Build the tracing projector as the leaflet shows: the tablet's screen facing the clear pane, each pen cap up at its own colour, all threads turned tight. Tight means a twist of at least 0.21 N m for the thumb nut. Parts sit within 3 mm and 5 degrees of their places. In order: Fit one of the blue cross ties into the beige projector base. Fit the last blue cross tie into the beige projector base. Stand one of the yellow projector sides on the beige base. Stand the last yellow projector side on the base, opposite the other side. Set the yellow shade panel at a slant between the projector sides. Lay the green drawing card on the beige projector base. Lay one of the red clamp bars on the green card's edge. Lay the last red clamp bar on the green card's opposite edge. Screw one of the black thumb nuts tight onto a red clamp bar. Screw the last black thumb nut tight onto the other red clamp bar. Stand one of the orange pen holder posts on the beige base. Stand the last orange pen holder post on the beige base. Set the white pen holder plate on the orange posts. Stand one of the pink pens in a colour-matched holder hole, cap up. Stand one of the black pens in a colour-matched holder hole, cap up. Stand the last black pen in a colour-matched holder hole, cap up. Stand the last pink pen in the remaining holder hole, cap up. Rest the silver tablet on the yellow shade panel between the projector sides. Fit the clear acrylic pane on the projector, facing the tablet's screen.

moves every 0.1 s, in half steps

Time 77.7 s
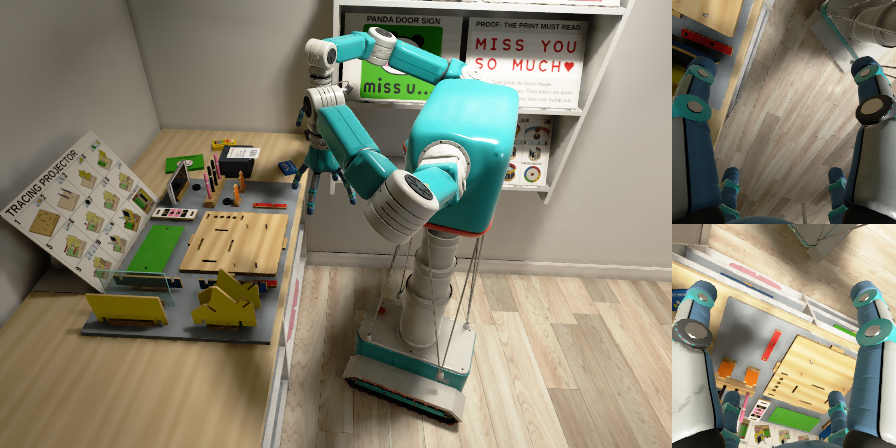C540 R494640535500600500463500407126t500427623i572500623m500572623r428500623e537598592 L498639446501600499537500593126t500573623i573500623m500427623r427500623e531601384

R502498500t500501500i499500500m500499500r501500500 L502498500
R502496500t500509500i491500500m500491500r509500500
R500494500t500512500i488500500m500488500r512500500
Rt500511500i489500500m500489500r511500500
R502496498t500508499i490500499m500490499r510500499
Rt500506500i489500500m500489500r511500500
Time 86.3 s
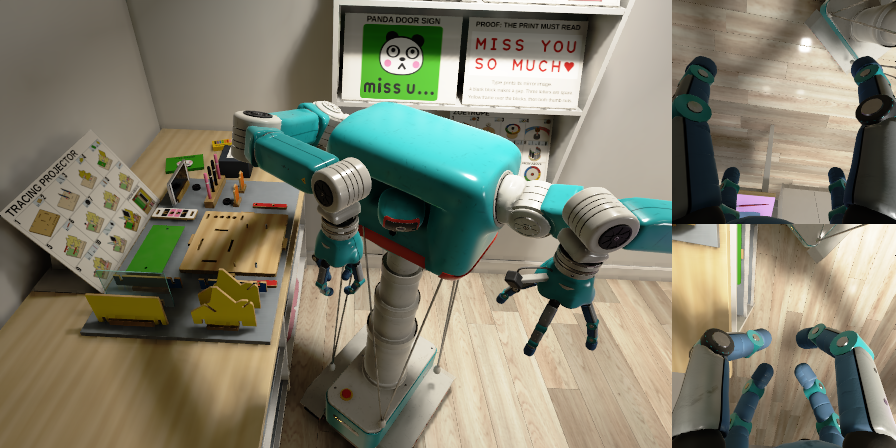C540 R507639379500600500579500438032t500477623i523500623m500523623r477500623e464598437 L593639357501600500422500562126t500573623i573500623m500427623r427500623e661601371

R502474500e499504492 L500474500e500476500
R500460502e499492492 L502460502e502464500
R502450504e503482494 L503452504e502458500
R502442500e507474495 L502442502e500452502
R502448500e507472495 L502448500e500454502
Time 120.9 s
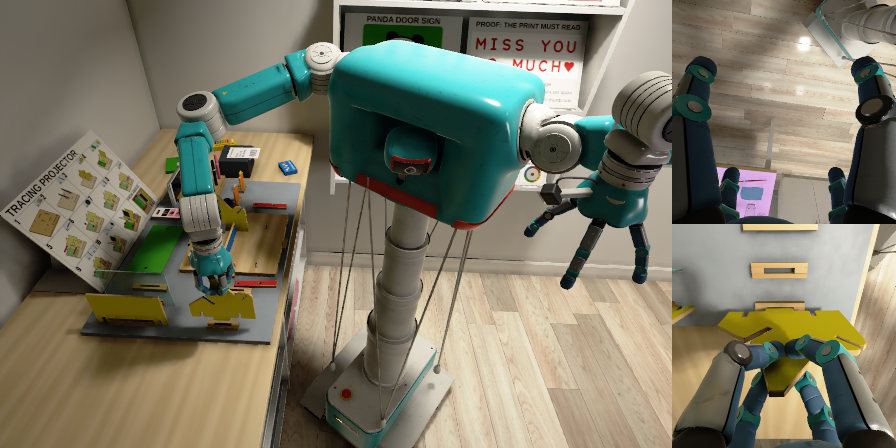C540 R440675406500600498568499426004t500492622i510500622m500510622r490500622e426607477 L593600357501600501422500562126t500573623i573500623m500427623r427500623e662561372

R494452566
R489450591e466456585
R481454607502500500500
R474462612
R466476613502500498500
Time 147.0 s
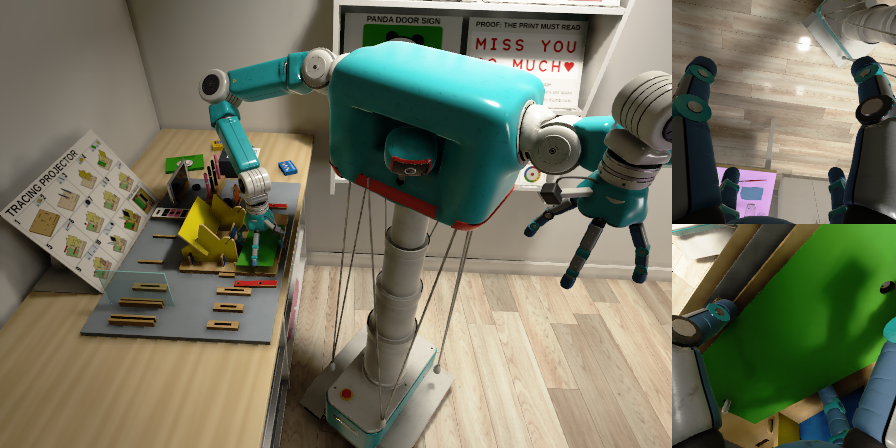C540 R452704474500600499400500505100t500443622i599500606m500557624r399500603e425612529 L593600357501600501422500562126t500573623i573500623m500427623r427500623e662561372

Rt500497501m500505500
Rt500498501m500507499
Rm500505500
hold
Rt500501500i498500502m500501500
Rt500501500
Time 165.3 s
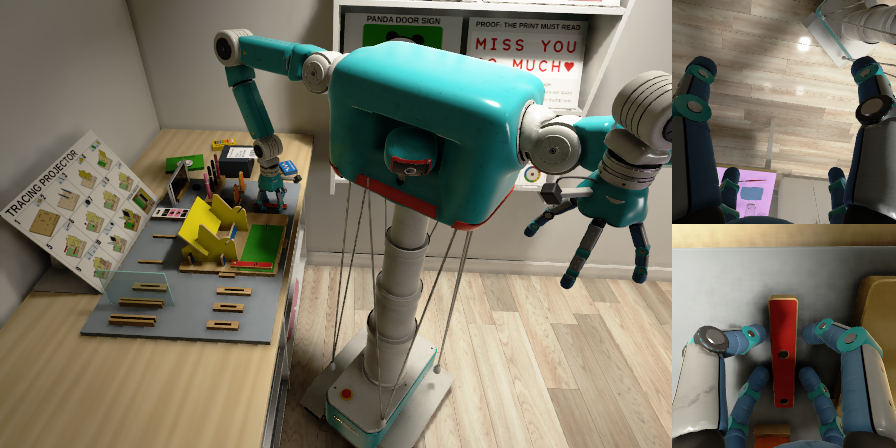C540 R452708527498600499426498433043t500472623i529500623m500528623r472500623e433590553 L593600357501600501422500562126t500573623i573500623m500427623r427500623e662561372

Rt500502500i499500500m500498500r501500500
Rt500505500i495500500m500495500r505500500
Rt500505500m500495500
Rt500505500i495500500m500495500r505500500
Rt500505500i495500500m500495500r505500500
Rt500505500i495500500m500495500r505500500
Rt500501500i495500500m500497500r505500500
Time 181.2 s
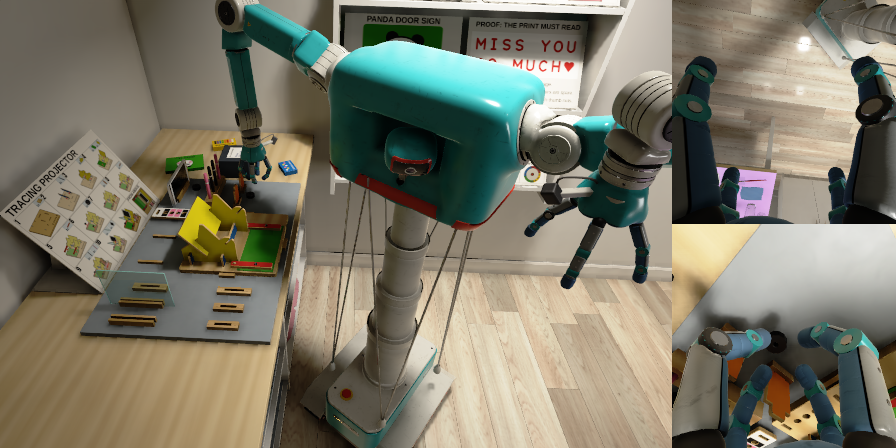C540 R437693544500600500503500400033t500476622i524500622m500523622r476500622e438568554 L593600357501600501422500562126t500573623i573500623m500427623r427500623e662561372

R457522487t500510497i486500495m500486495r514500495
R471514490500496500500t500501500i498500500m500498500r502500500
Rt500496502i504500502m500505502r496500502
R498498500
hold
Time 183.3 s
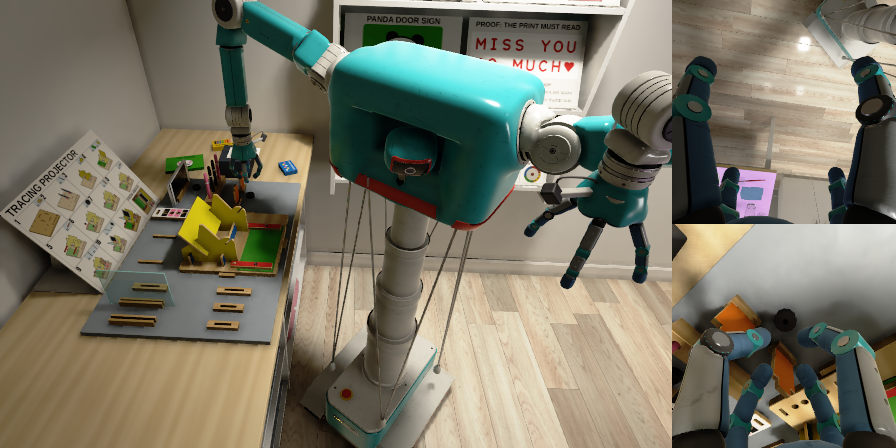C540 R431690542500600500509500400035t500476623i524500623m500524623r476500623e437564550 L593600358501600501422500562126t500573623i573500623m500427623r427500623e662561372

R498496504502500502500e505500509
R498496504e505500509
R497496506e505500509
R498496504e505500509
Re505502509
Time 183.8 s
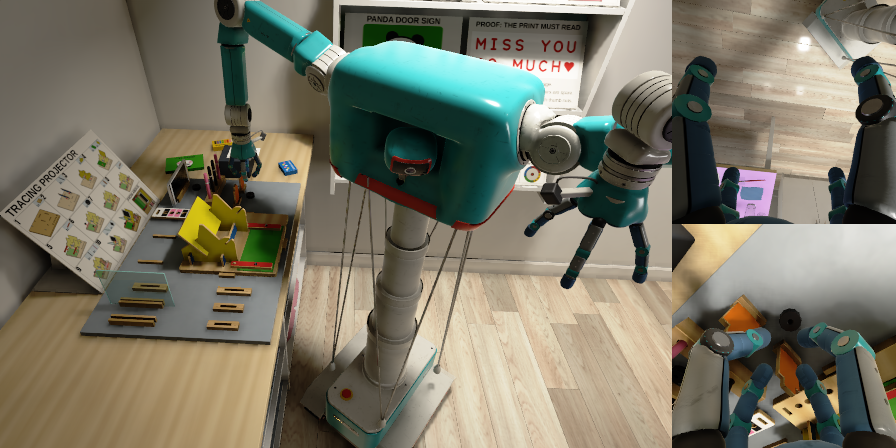C540 R430689543499600501509501400035t500476623i524500623m500524623r476500623e438564552 L593600358501600501422500562126t500573623i573500623m500427623r427500623e662561372

hold
hold
Re503504508
R502500498
R503500494
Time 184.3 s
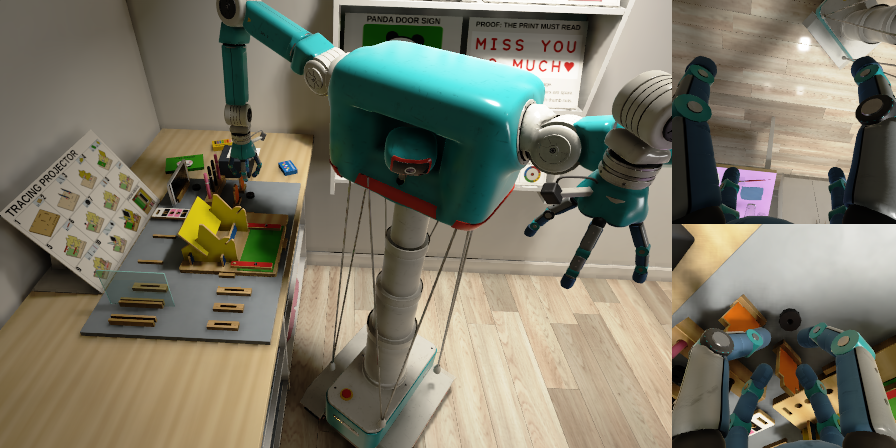C540 R430689542499600500509500400035t500476623i524500623m500524623r476500623e439565554 L593600358501600501422500562126t500573623i573500623m500427623r427500623e662561372

R506500499
R504498497e503504504
R504498497498500498500e505504509
hold
hold
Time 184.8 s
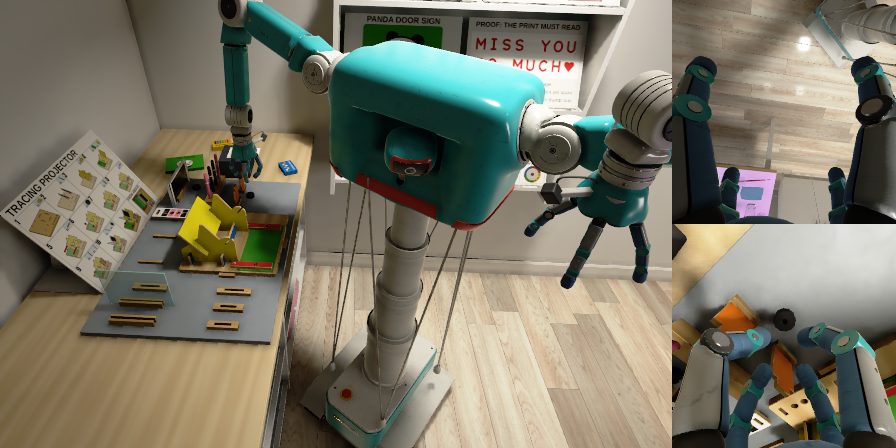C540 R431689542500600500509500400035t500476623i524500623m500524623r476500623e440565555 L593600358501600501422500562126t500573623i573500623m500427623r427500623e662561372

R502500502
hold
R500498500
hold
R500504500
R500518500498500502500
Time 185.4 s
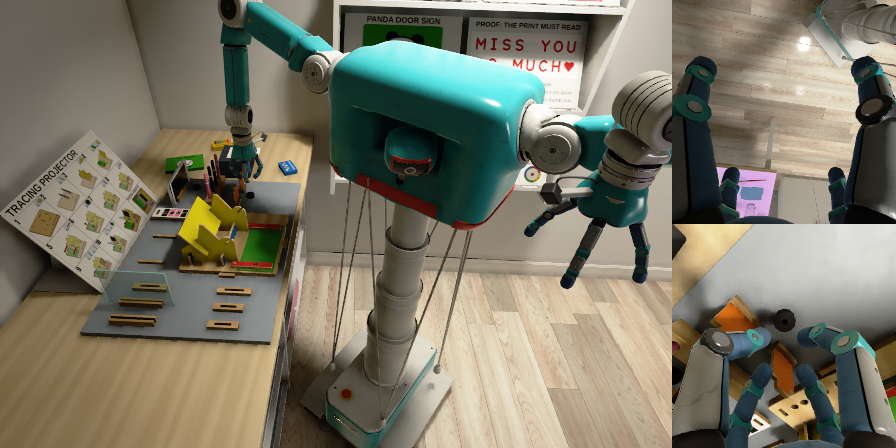C540 R431690542500600500509500400035t500476623i524500623m500524623r476500623e439566555 L593600358501600501422500562126t500573623i573500623m500427623r427500623e662561372

R502536500
R502552500
R500558500
R498554500
R498542498
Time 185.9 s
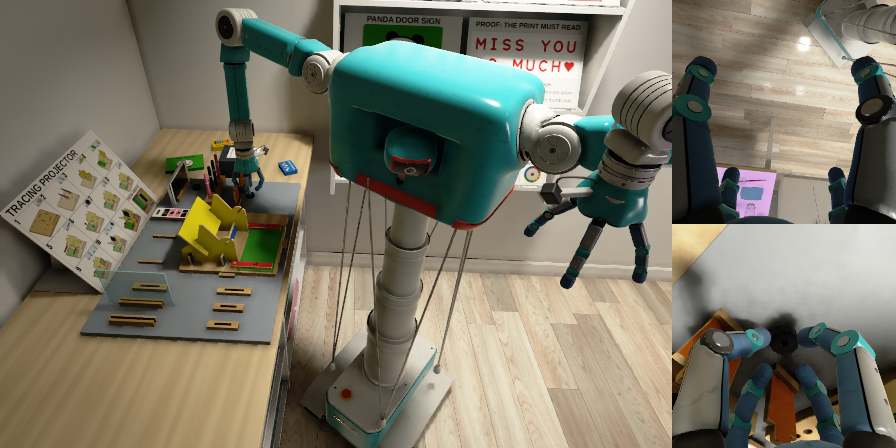C540 R431703542500600499509499400035t500476623i524500623m500524623r476500623e436579555 L593600358501600501422500562126t500573623i573500623m500427623r427500623e662561372

R500530500
R500518500
R500508500
hold
hold
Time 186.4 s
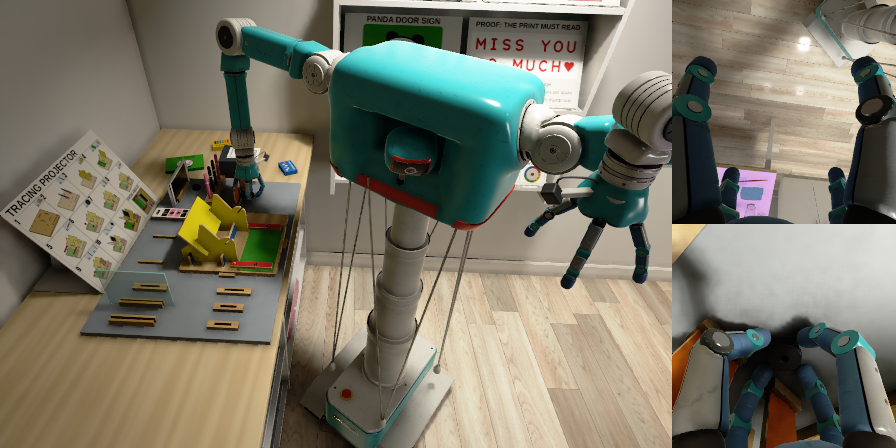C540 R431708541499600499509499400034t500476623i524500623m500524623r476500623e435584555 L593600357501600501422500562126t500573623i573500623m500427623r427500623e662561372

Rt500505500i495500500m500495500r505500500
hold
Rt500505500i495500500m500495500r505500500
Rt500505500i494500500m500494500r506500500
Rt500505500i495500500m500494500r505500500
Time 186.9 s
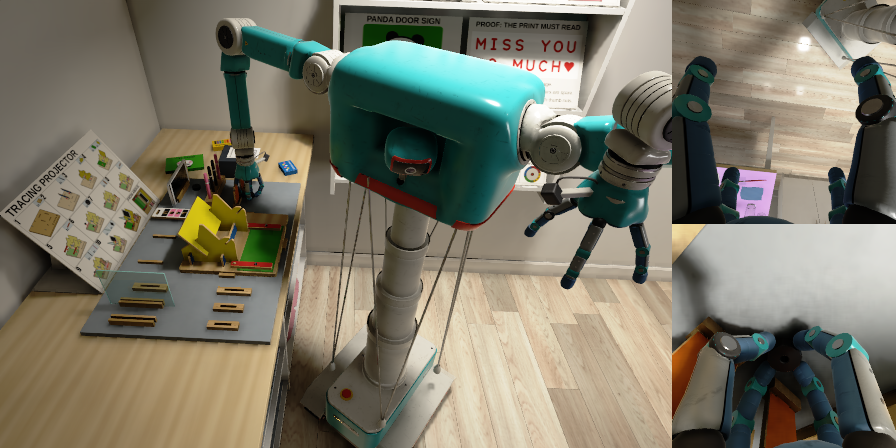C540 R431708541499600499509499400024t500481624i519500624m500520624r481500624e435584555 L593600357501600501422500562126t500573623i573500623m500427623r427500623e662561372

Rt500502499i497500499m500496499r503500499
Rt500508496i488500494m500488494r512500494
Rt500514492i480500488m500480488r520500488
Rt500516491i477500486m500477486r523500486
Ri478500487m500478487r522500487
hold
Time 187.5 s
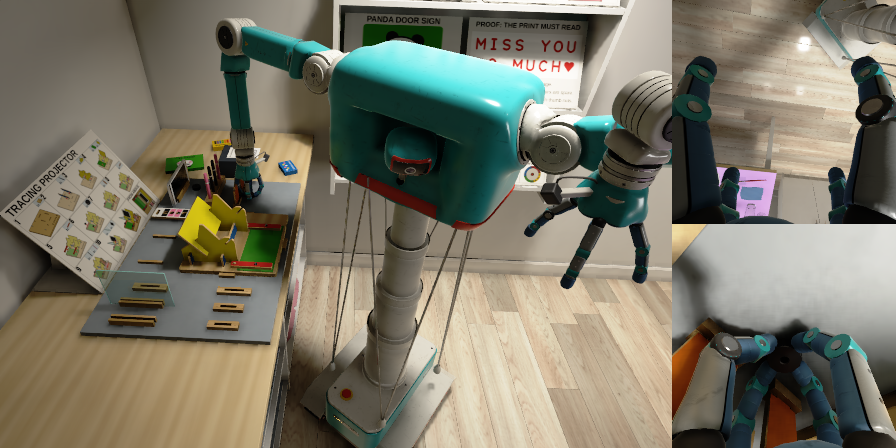C540 R431708541499600499509499400021t500483623i518500623m500518623r483500623e435584555 L593600358501600501422500562126t500573623i573500623m500427623r427500623e662561372

Ri479500488r521500488
hold
R500482500
R500448500
R494414497500494502500
R489388493500484500500
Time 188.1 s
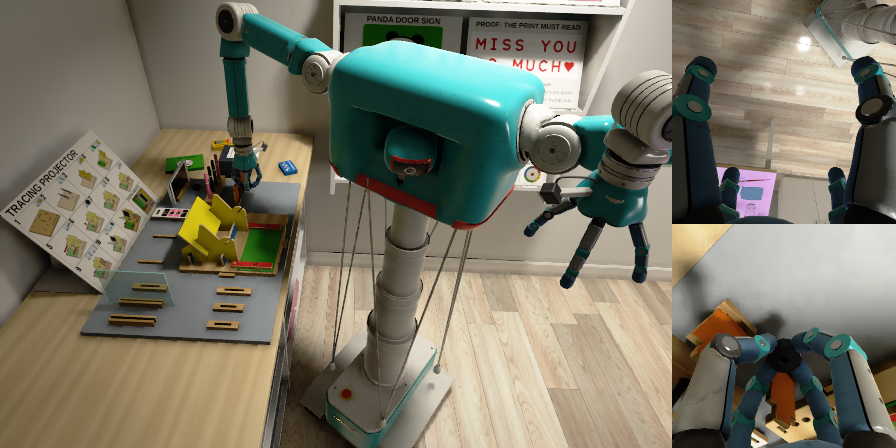C540 R430695541499600499512499401021t500483623i518500623m500518623r483500623e437574555 L593600358501600501422500562126t500573623i573500623m500427623r427500623e662561372

R484384486500470500500
R477392477500456500500
R476404467500446498500
R472410450500436498500
R470416432500430500500
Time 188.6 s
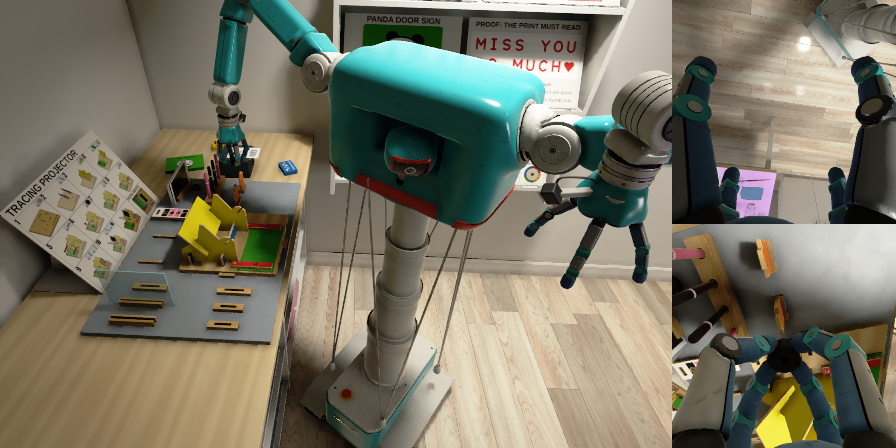C540 R424668531499600499556500417021t500483623i518500623m500518623r483500623e447551553 L593600358501600501422500562126t500573623i573500623m500427623r427500623e662561372

R476426417500426500500
R487442408500426500500
R498460401500426500500
R506472398500426500500
R518482397500426500500
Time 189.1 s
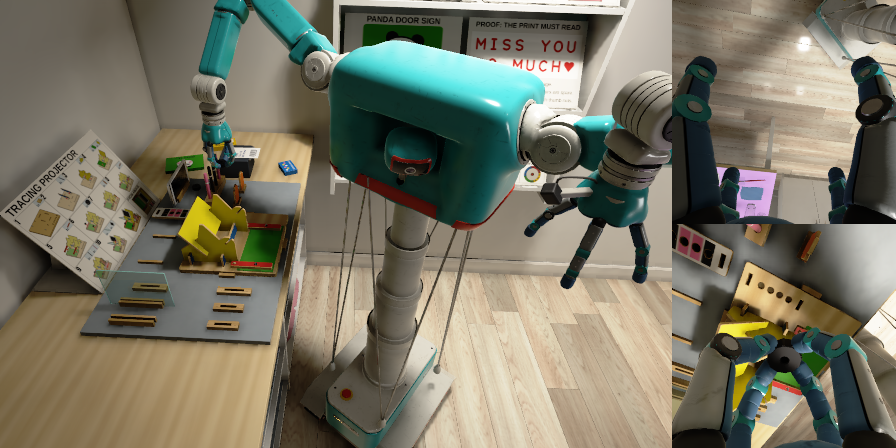C540 R423656505499600499596500472021t500483623i518500623m500518623r483500623e446551553 L593600358501600501422500562126t500573623i573500623m500427623r427500623e662561372

R526492398500428500500
R532500399500428500500
R538508402500426500500
R544516405500426500500
R545524409498428500500
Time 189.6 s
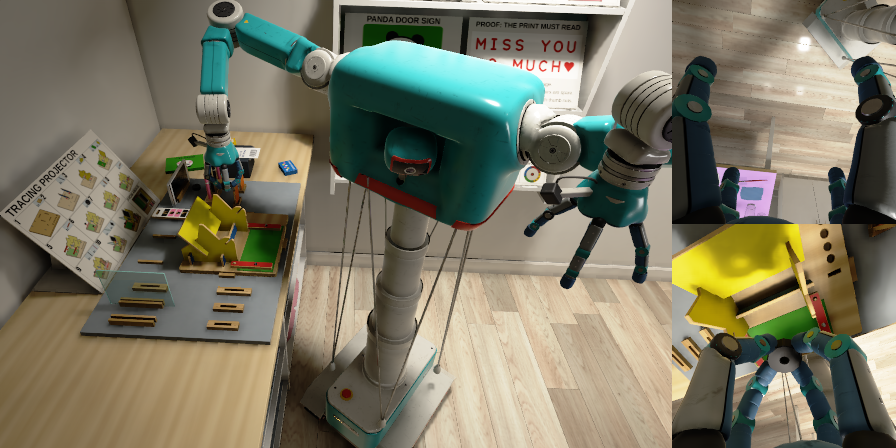C540 R433658479500600500592500540021t500483623i518500623m500518623r483500623e431574547 L593600358501600501422500562126t500573623i573500623m500427623r427500623e662561372

R549536411498428500500e450608430
R550546415500428500500e459608421
R552560422500426500500e472608414
R551574430500426500500e486604416
R545592441500428500500e497592423
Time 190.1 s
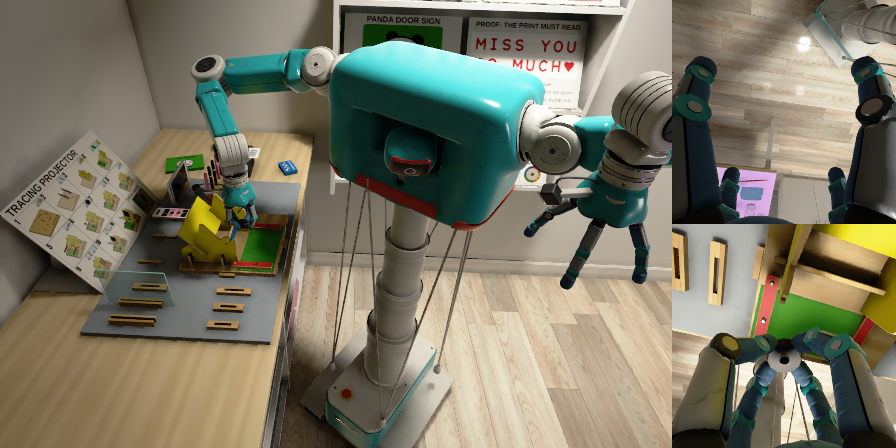C540 R445675458500600500546500589021t500483623i518500623m500518623r483500623e422603527 L593600357501600501422500562126t500573623i573500623m500427623r427500623e662561372

R538604456500430500500e508582436
R525606473498438500500
R514596488498450500500
R506560497500470500500
hold
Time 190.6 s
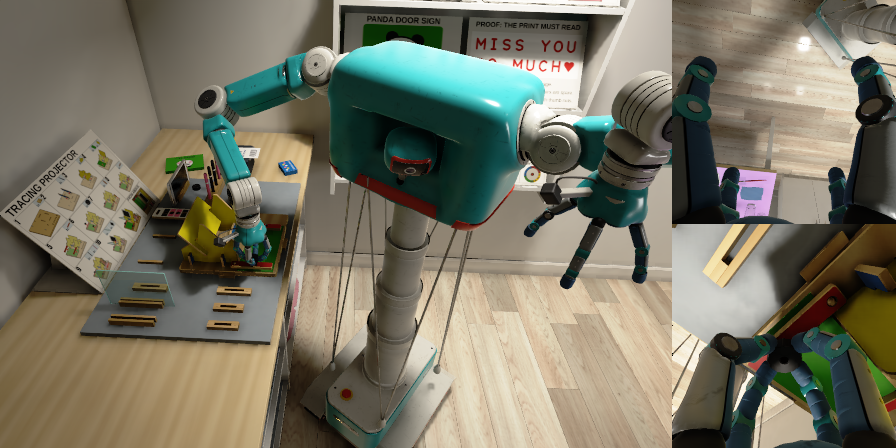C540 R450698452500600500504499600021t500483623i518500623m500518623r483500623e425619515 L593600357501600501422500562126t500573623i573500623m500427623r427500623e662561372

hold
R500496502
hold
R504498502
R506500501500500502500
R506504501
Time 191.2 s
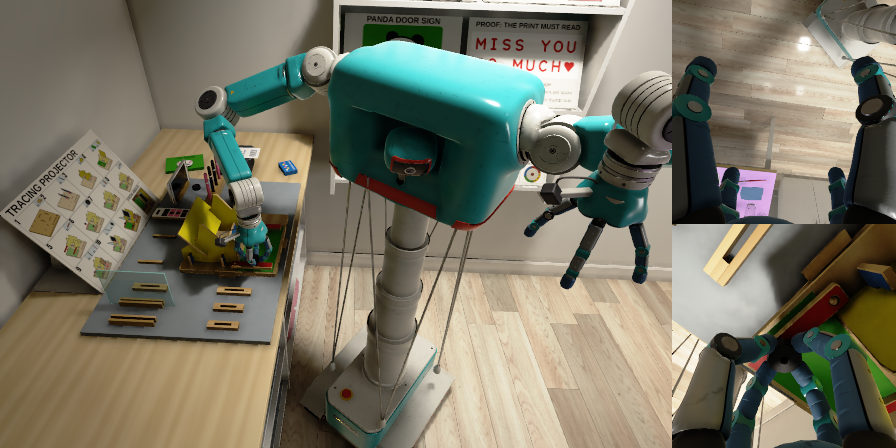C540 R451698452499600500504500600021t500483623i518500623m500518623r483500623e425619515 L593600357501600501422500562126t500573623i573500623m500427623r427500623e662561372

R504508500
R502506502
R500502502
R500504500
R500506500
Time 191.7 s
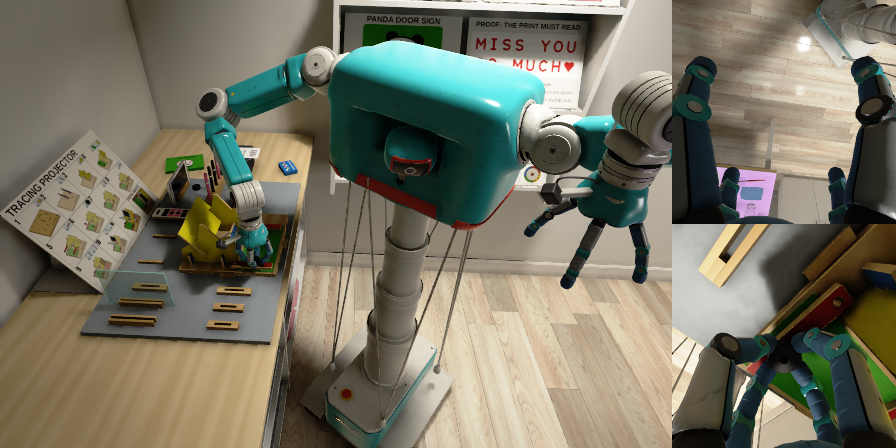C540 R451700452499600500504500600021t500483623i517500623m500518623r483500623e425621515 L593600357501600501422500562126t500573623i573500623m500427623r427500623e662561372

R502504500
hold
hold
R500498500498524500500
R500500500498550500500
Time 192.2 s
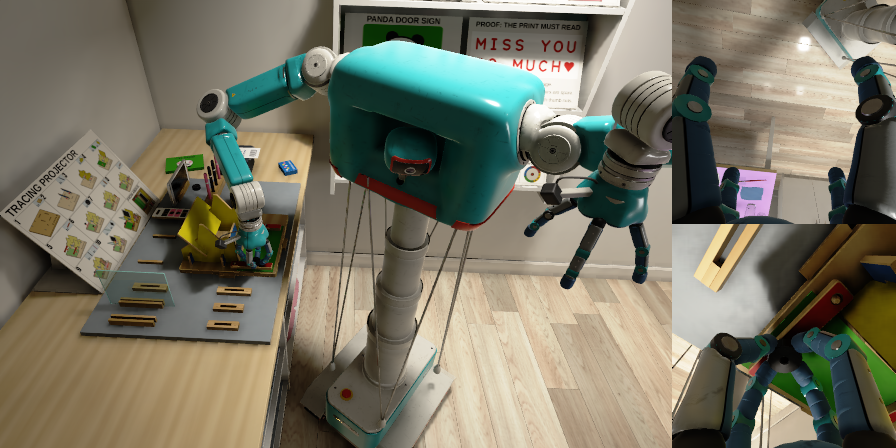C540 R451700452499600500516501599021t500483623i518500623m500518623r483500623e426621515 L593600357501600501422500562126t500573623i573500623m500427623r427500623e662561372

R500500500500580500500
R500500500500602500500
R500500500500612500500
R500500500500616500500
R500500500498616502500
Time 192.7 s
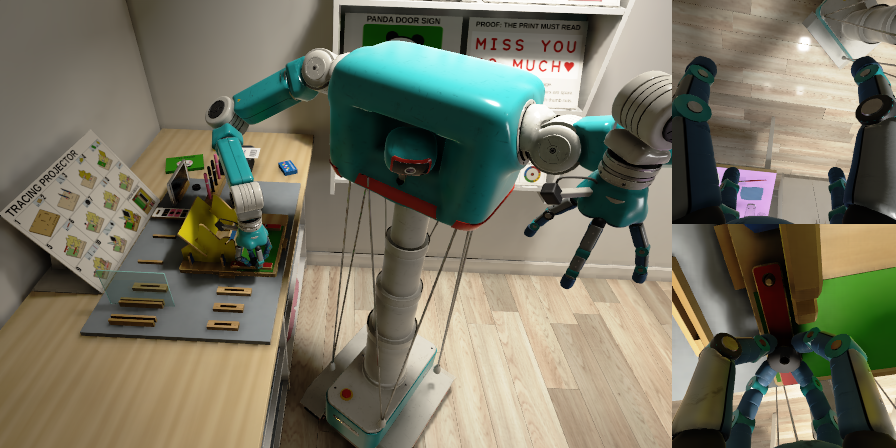C540 R451700452500600500590500544021t500483623i518500623m500518623r483500623e429628519 L593600358501600501422500562126t500573623i573500623m500427623r427500623e662561372

R502500500498616502500e528540519
R502498500500616500500
R500498500500618500500
R500500500500616500500
R500498500498614500500
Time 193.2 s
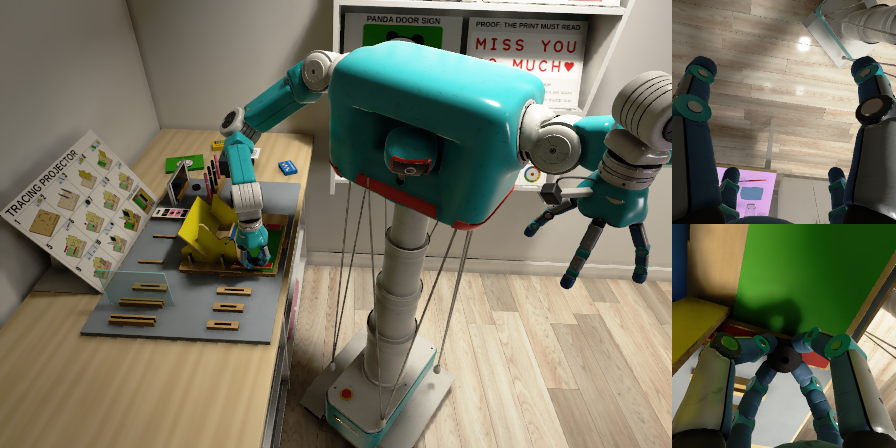C540 R451700452500600500582500442021t500483623i518500623m500518623r483500623e437638523 L593600357501600501422500562126t500573623i573500623m500427623r427500623e662561372

R500498500498616502500
R500498500500616502500
R500498500500614500500e548548506
R500498500498616500500
R500498500498616502500
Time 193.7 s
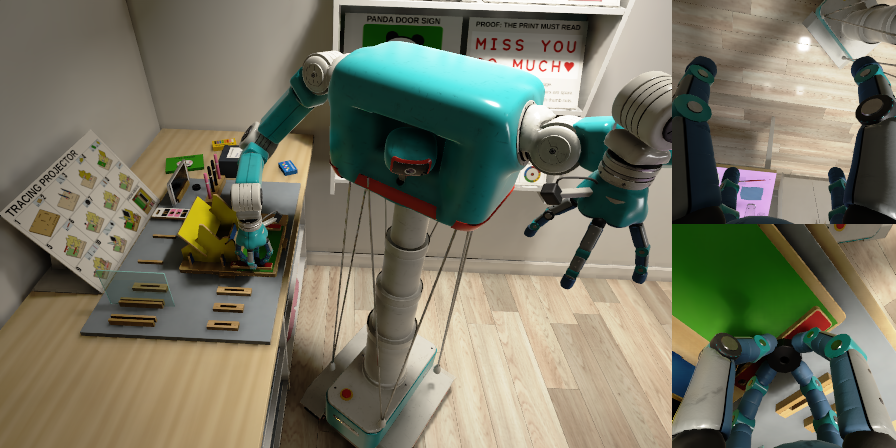C540 R451700452500600500488500401021t500483623i518500623m500518623r483500623e448649525 L593600358501600501422500562126t500573623i573500623m500427623r427500623e662561373

R500498500500614502500
R500498500500614500500
R500498500500614500500
R500498502500616502500
R500498502500616502500
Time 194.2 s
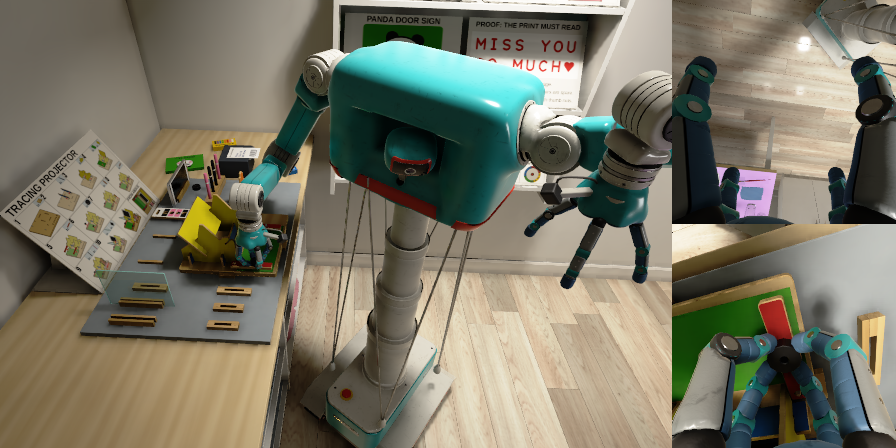C540 R451701452500600500407500462021t500483623i518500623m500518623r483500623e464660523 L593600357501600501422500562126t500573623i573500623m500427623r427500623e662561373

R500498502498616502500
R500498502500614502500
R500498502500614502500
R500498502500606502500
R500498502500566502500
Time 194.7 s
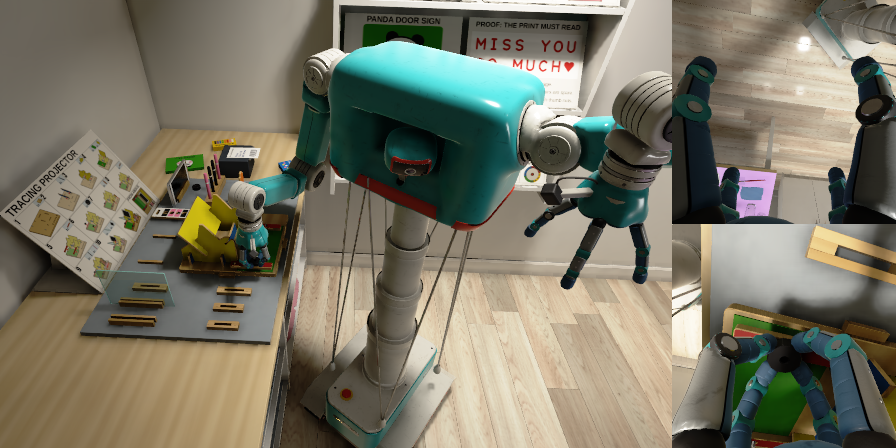C540 R451701452499600500418500558021t500483623i518500623m500518623r483500623e484668515 L593600357501600501422500562126t500573623i573500623m500427623r427500623e662561373

R500498502500524500500
hold
Ri479499488m500479488r521499488
Rt500512494i483499492m500484492r516499492
R500498502502496504500t500504498i494500498m500494498r506500498
R500496500501484508500t500499500i501500500m500501500r499500500
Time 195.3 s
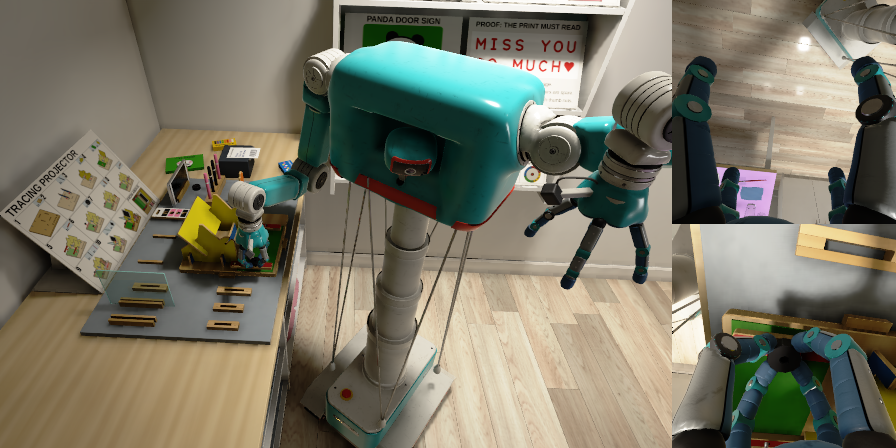C540 R451701452499600500421499561022t500482623i518500623m500518623r483500623e485668513 L593600357501600501422500562126t500573623i573500623m500427623r427500623e662561373

R500496500501444508500t500498500i502500500m500502500r498500500
R500498500503404506500t500497500i503500500m500503500r497500500e435480540
R500498500506384503500t500496500i503500500m500503500r497500500
R500498500506382501500
R500498498506382499500r498500500
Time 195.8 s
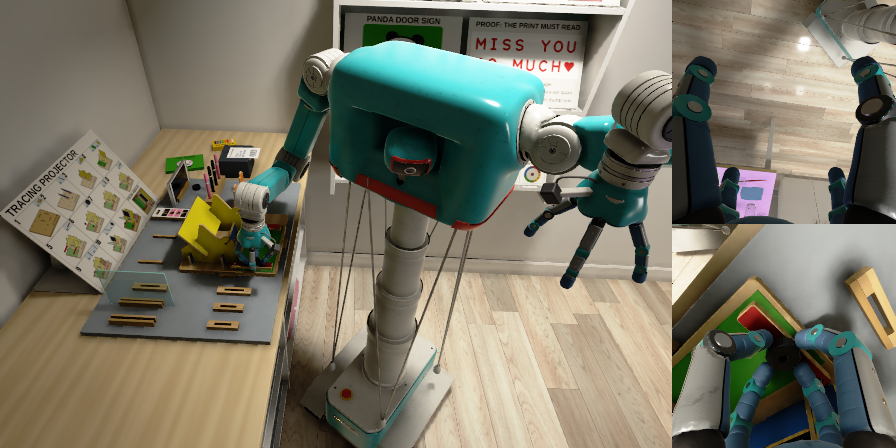C540 R451700452493600500402493484031t500477623i522500623m500522623r479500623e470663522 L593600358501600501422500562126t500573623i573500623m500427623r427500623e662561372

R502498500508384499500i502500500m500502500r498500500
R500498500508382499500
R500498500508382499500t500499500
R500498500508384499500r499500500
R502496500508384499500
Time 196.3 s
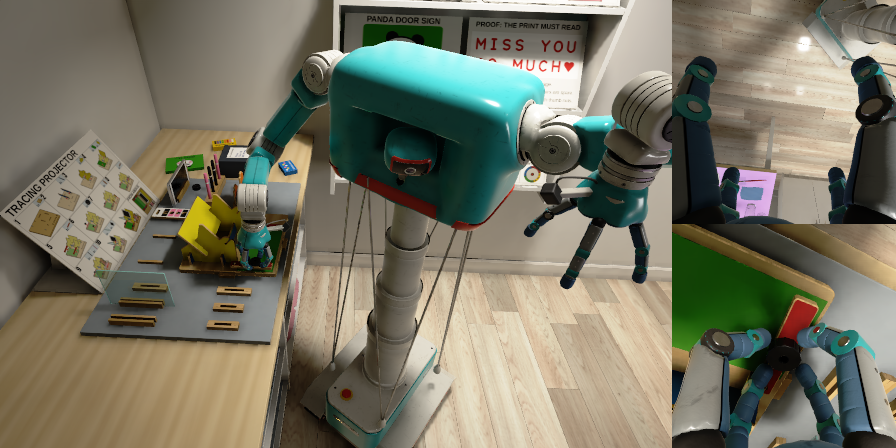C540 R451701452493600500468498405034t500476623i524500623m500523623r477500623e451652525 L593600357501600501422500562126t500573623i573500623m500427623r427500623e662561372

R502496500508382499500
R500498500508382499500
R500498500508382499500
R500498500508384499500
R500498500508384499500
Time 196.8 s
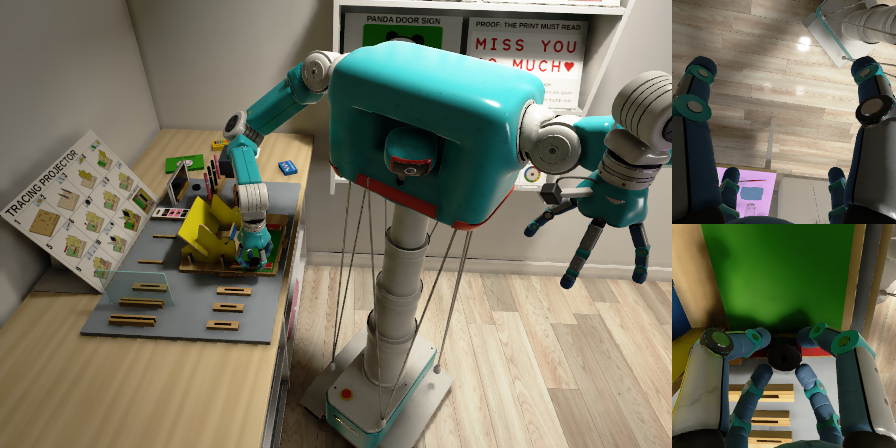C540 R451701452493600500569505428034t500476623i524500623m500524623r476500623e438639523 L593600357501600501422500562126t500573623i573500623m500427623r427500623e662561372

R500498500508384499500
R502496500506384497500
R502496500507384495500e475464489
R500498500505382493500
R498498500503390490500
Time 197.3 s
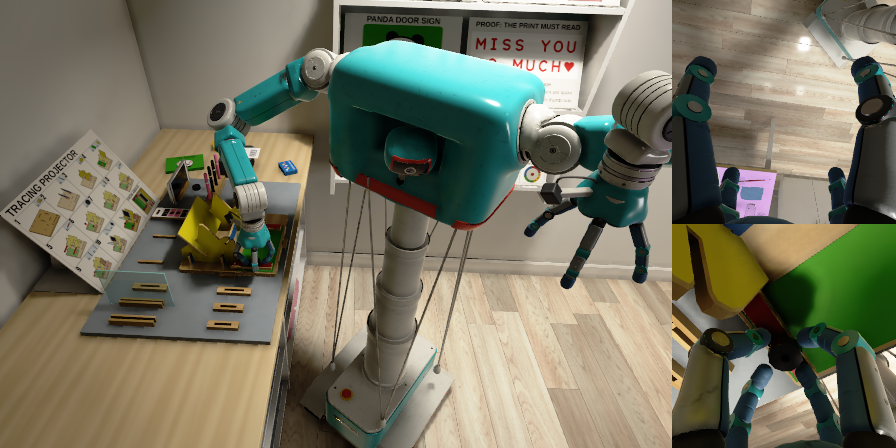C540 R451701452497600500596503528034t500476623i524500623m500524623r476500623e430628519 L593600357501600501422500562126t500573623i573500623m500427623r427500623e662561372

R498498502501430492500
R500498502500474496500
hold
hold
R502498500500510502500t500504500i496500500m500496500r504500500
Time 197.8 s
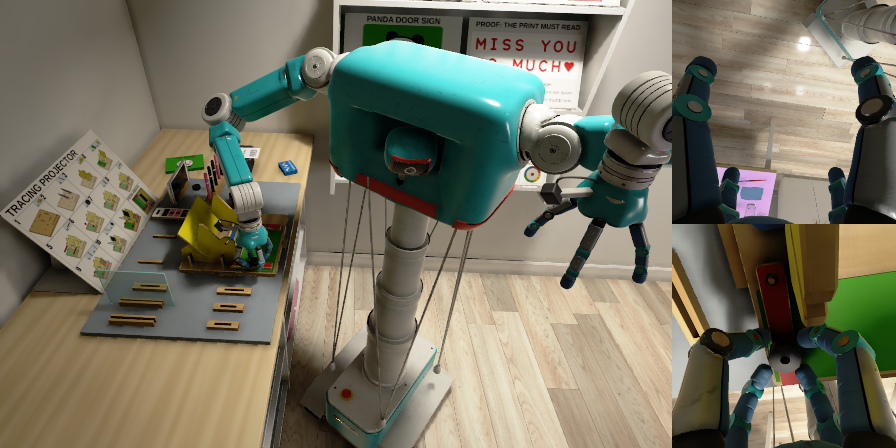C540 R451701452500600500583500556034t500476623i524500623m500524623r476500623e428625518 L593600357501600501422500562126t500573623i573500623m500427623r427500623e662561372

R502500500500526502500t500505500i495500500m500495500r505500500
R502500502500558502500t500505500i495500500m500495500r505500500
R500498502500588500500t500505500i494500500m500495500r505500500
R500498500498604500500t500503500i500500499m500494500r505500500
R502498500498606500500t500500499m500499500r503500500
